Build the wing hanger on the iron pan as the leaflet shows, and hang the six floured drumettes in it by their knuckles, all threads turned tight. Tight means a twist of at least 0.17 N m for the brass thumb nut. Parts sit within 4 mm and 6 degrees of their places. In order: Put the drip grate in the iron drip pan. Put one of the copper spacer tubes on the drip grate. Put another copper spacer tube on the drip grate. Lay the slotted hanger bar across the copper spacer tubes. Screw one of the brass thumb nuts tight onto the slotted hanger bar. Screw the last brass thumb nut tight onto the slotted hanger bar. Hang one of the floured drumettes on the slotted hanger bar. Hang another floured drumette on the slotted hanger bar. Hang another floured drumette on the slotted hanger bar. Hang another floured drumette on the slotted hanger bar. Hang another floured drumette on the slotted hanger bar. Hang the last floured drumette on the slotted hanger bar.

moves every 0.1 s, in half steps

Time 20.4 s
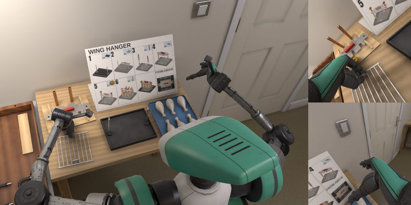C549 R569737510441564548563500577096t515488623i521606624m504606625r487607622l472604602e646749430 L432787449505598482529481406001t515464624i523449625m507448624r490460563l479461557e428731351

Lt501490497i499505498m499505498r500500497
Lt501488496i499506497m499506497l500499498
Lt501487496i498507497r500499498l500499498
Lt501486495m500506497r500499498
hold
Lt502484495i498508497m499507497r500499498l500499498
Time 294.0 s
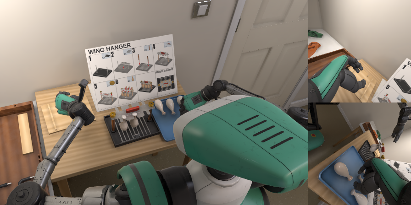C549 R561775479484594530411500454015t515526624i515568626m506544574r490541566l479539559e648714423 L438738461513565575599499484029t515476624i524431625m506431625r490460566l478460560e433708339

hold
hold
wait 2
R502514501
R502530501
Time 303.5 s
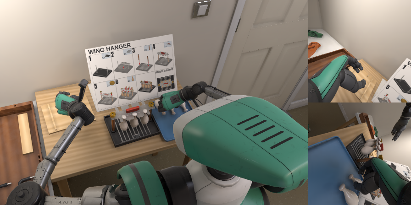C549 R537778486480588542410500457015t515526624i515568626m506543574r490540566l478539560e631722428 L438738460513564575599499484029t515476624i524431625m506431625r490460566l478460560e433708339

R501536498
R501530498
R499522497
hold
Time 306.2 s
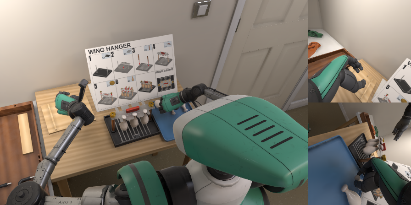C549 R537778486480588542410500457007t515530625i516560626m507545566r490542559l478541554e632722428 L438738461513565575599499484029t515476624i524431625m506431625r490460566l478460560e433708339

R492420502496502498500t501506498i501494498m500499501e504466518
R484408505491502495500
R472400510487502495500
R461404513487504495500i500495498
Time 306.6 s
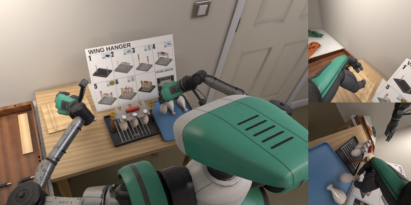C549 R534761487482591538409500458007t515530625i516560626m507544567r490542559l478541554e630715432 L438738460513564575599499484029t515476624i524431625m506431625r490460566l478460560e433708339

R448426520488504493500
R439456524489502494500
R446482521491502495500
R455494517495502497500
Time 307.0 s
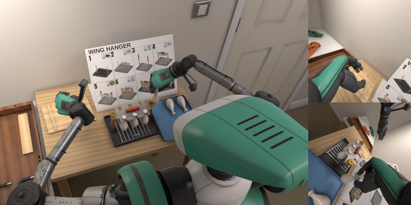C549 R523751490486594531408500460007t515530624i516560625m507544567r490542559l478541554e616711438 L438738460513565575599499484029t515476624i524431625m506431625r490460566l478460560e433708339

R450502512495502497500
R433502507492502498500
R412504496490504497500
R397504485489504494500
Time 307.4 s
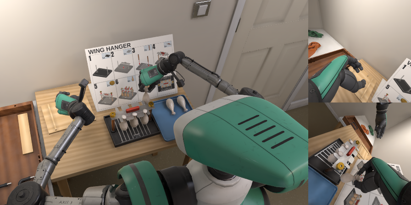C549 R510751492489596526408499462007t515530624i516560625m507544567r490542559l478541554e601709439 L438738461513565575599499484029t515476624i524431625m506431625r490460566l478460560e433708339

R392504469489504494500e388476492
R395504459489502494500e394472482
R404506455489504494500
R417510455491504495500
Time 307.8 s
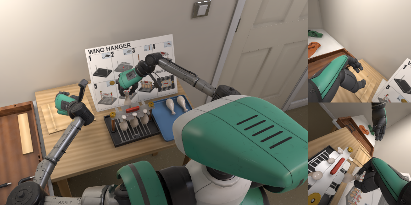C549 R489753484494598518407500464007t515530624i516560625m507544567r490542559l478541554e578704435 L438738461513565575599499484029t515476624i524431625m506431625r490460566l478460560e433708339

R448516458494502499500e456492481
R479520464e504506500
R501516478
hold
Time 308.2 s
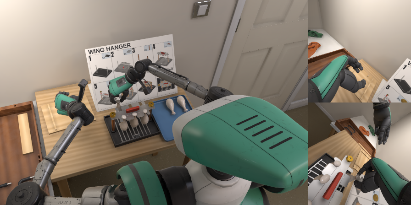C549 R483757477495599515406500465007t515530624i516560625m507544567r490542559l478541554e574704433 L438738460513564575599499484029t515476624i524431625m506431625r490460566l478460560e433708339

R503500499500500500500
R498498499
hold
hold
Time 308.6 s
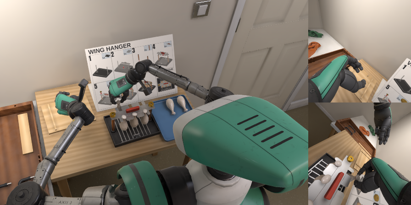C549 R483757477495599515406500465007t515530624i516560625m507544567r490542559l478541554e575704433 L438738460513564575599499484029t515476624i524431625m506431625r490460566l478460560e433708339

hold
hold
hold
R501500489502500501500
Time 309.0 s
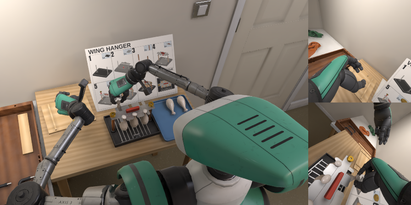C549 R483757477495599515406500465007t515530624i516560625m507544567r490542559l478541554e575704433 L438738461513565575599499484029t515476624i524431625m506431625r490460566l478460560e433708339

R505502478505500503500t500508498i501494499
R511502467515500506500m500500499
R514502466523500508500
R513504471522500510500t501507498
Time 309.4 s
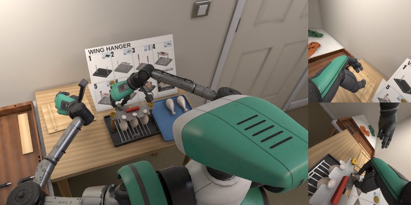C549 R484757472492597524406501465007t515531624i516561626m507544567r490542559l478541554e585707437 L438738461513564575599499484029t515476624i524431625m506431625r490460566l478460560e433708339

R510506478516500509500t501505499i501495499
R505506487t500502500i500498500
Rt500499500i500501500
Rt500499500i500502500
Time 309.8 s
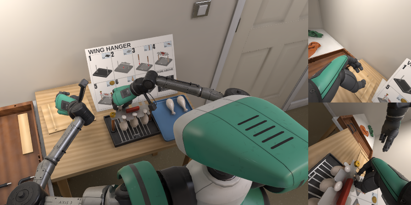C549 R485757469488594532406499465008t515530625i515561626m507544566r490542559l478541554e591709438 L438738460513564575599499484029t515476624i524431625m506431625r490460566l478460560e433708339

Rt500498500i500503500
R500504500t500498500i500504500
Rt500494500i499508500m500500502r500500501l500500501
Rt500494500i499509500r500499503l500499503
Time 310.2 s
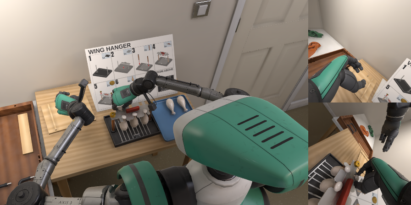C549 R485757469488594532406499465011t515528624i515564626m507544567r490542559l478541554e591709438 L438738460513564575599499484029t515476624i524431625m506431625r490460566l478460560e433708339

Rt500494500i499508500m500500502r500499505l500499504
Rt501495500i500501500m500500502r500499505
Ri500498500m500500502r500499503l501499503
Rt502496500m500500502r500500502l501500501
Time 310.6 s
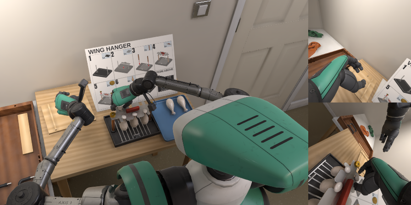C549 R485758469488594531406500465018t514523624i515570626m507543569r490540565l478540558e591709438 L438738460513564575599499484029t515476624i524431625m506431625r490460566l478460560e433708339

Rm500500502l500500501
Rm499500502l500500501
Rt502498501m499500502
Rt502499501m500500502
Rm500500502
R502502501t502500501m500500502
R503502499
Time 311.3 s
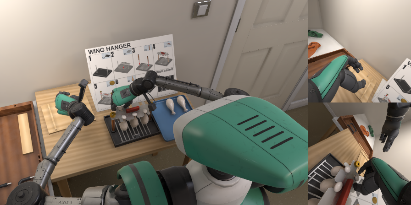C549 R485757469488594532406500465018t514522624i515569626m506543573r490540566l479539560e591709438 L438738460513564575599499484029t515476624i524431625m506431625r490460566l478460560e433708339

R506504497
R509504496
Rt503500500
R504504497
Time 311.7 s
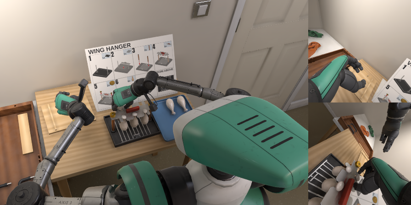C549 R486757469488594532406500465017t514524625i515569626m506543574r490540566l479539560e592709438 L438738460513564575599499484029t515476624i524431625m506431625r490460566l478460560e433708339

hold
R500504500t502506500i501493500
Rt501506500
Ri501493500
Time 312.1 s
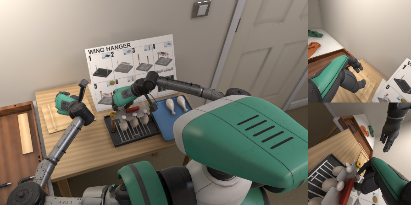C549 R486757468488594532406500465013t514526625i515566626m506543574r490540566l479539560e592709438 L438738460513564575599499484029t515476624i524431625m506431625r490460566l478460560e433708339

Rt501506500i500498499
Rt501506500
hold
Rt501507499
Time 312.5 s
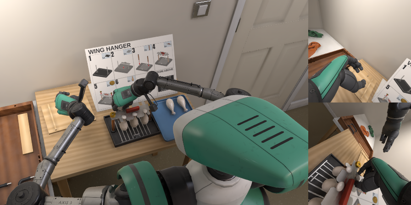C549 R486757468488594532406500465009t514531625i515566626m506543574r490540566l479539560e592709438 L438738460513564575599499484029t515476624i524431625m506431625r490460566l478460560e433708339

Rt501507499
Rt501502499i500497499
Rt502504498i501493498m500500499r500500499l500500499
Rt502505498i501492498m500500497r500500497l500500497
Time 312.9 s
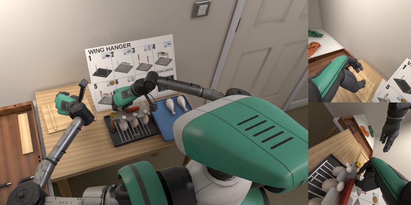C549 R486757468488594531406499465006t514534624i515566626m506543574r490540566l479539559e592709438 L438738460513564575599499484029t515476624i524431625m506431625r490460566l478460560e433708339

Rl501500497
Rt501505499m500500497r500500497
Rm500500497r500500497l501501498
hold
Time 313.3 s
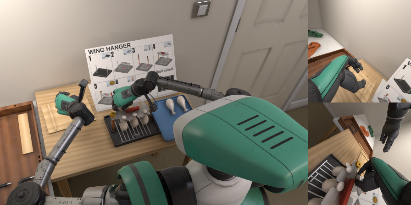C549 R486757468488594531406499465004t515535624i515564625m506544570r490540562l479540556e592709438 L438738460513564575599499484029t515476624i524431625m506431625r490460566l478460560e433708339

Rm500500497r500501498l500500498
hold
Rm500501498r499501498l500501499
R501502503
R501500503
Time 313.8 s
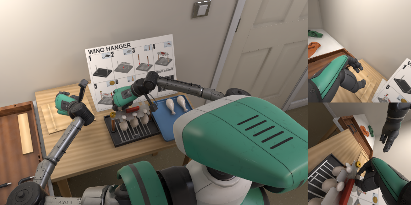C549 R486757468488594531406500465005t515535624i515564625m506544567r490541559l479541554e592709438 L438738460513564575599499484029t515476624i524431625m506431625r490460566l478460560e433708339

R500500504
R499502506t500504499i500495499
R498504504t500502500i500498500
R499504502t499500500i500501500
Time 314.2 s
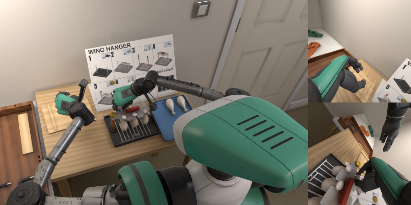C549 R486757469488594531406500465005t515534624i515564625m506544567r490541559l479541554e592709438 L438738460513564575599499484029t515476624i524431625m506431625r490460566l478460560e433708339

Rt500499500i500501500
Rt500498500i500502500
Rt500497500i500503500
Rt501497500i500504500
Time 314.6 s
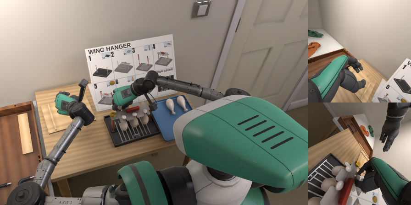C549 R486758469488594531406500465007t514533624i515565625m506544567r490541559l479541554e592709438 L438738460513564575599499484029t515476624i524431625m506431625r490460566l478460560e433708339

Rt501496500i500505500
Rt501496500i500505500
Rt501496500
Ri500499500
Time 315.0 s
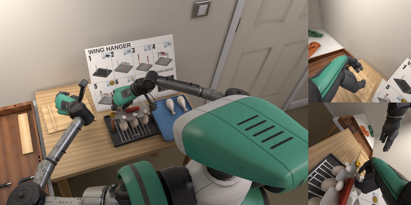C549 R486758469488594531406500465012t514531623i515570625m506544567r490541559l479541554e592709438 L438738460513564575599499484029t515476624i524431625m506431625r490460566l478460560e433708339

Ri500497500
R502500501t502497501
hold
Rt502497501
hold
Rt501498501
hold
R499502502
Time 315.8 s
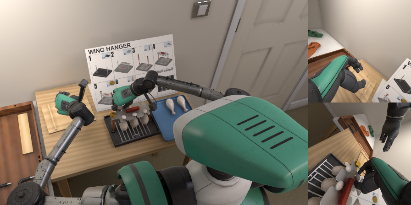C549 R486757469488594531406500465012t515529624i515568625m506544567r490541559l479541554e592709438 L438738460513564575599499484029t515476624i524431625m506431625r490460566l478460560e433708339

R494502506
R490504510
hold
hold
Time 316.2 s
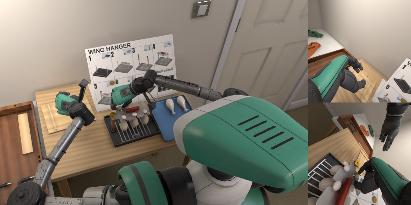C549 R485757470488594531406500465013t516528624i515568625m506544567r490541559l479541554e590709437 L438738460513564575599499484029t515476624i524431625m506431625r490460566l478460560e433708339

R498504504t500500501
Rt500504500i500497500m500499508r500499507l500498506
Rt500505500
Rt500506499i500496500
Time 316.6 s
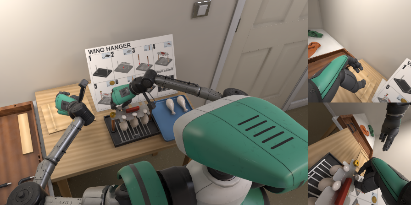C549 R485757470488594531406500465009t515530625i515565625m506543574r490540565l478539559e590709437 L438738460513564575599499484029t515476624i524431625m506431625r490460566l478460560e433708339

Rt500506500i500496501
hold
Rt501502499i500499499
Rt502506498i501495498m500500497r500500498l501500498
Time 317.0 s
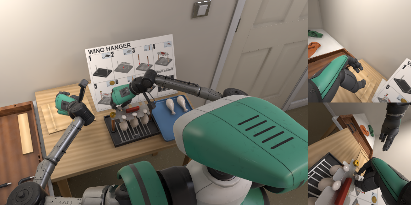C549 R485757471488594531406500465007t514532625i515564626m506543575r490540566l478539560e590709437 L438738460513564575599499484029t515476624i524431625m506431625r490460566l478460560e433708339

Rr500500497
Rt502508498i501493498m500500497l501500497
Rm500500497r500500497
R500502500m500500497r500500497l501500497
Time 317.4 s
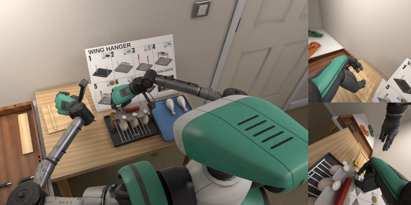C549 R485758471488594531406500465005t514533624i516562625m507544570r490540562l479539557e590709437 L438738460513564575599499484029t515476624i524431625m506431625r490460566l478460560e433708339

Rm500500497
hold
Rm500500497r500501498l500501499
R499500497
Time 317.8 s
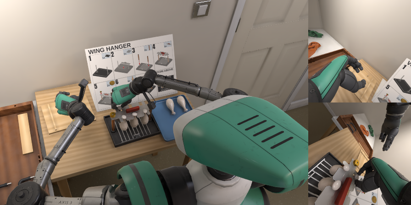C549 R485758471488594531406500465005t514533624i516562625m507544567r490541560l479540554e590709437 L438738460513564575599499484029t515476624i524431625m506431625r490460566l478460560e433708339

R500498496
R501498494
R501502494
R501502494t500503500i500498500
